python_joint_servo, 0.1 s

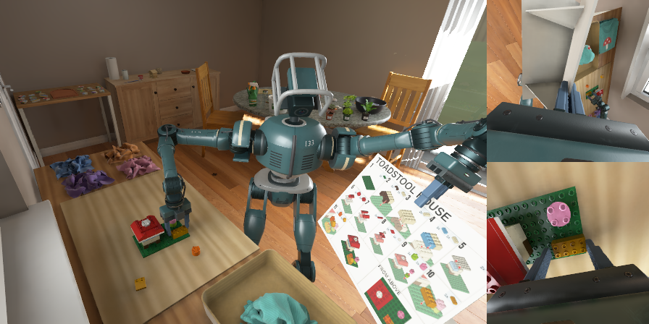R joints 68 93 -82 117 -95 77 -18, 329 -434 47, 0 0 -100, -68 74 0, 67. L joints 131 39 -112 52 138 -99 34, 542 278 429, 13 -48 -87, 24 -83 50, 3. Torso joints 306. Base. Camera 1102 -117 828, -86 -7 -50, -10 99 3
right.servo_j([1.192, 1.624, -1.431, 2.045, -1.662, 1.343, -0.311])
right.gripper.move(0.067)
left.servo_j([2.293, 0.687, -1.949, 0.902, 2.412, -1.721, 0.598])
left.gripper.move(0.003)
torso.move(0.306)
base.move(0.000, 0.000, 0.000)

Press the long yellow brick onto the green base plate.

right.servo_j([1.190, 1.625, -1.431, 2.045, -1.660, 1.342, -0.313])
left.servo_j([2.294, 0.689, -1.948, 0.903, 2.414, -1.719, 0.598])
left.gripper.move(0.000)
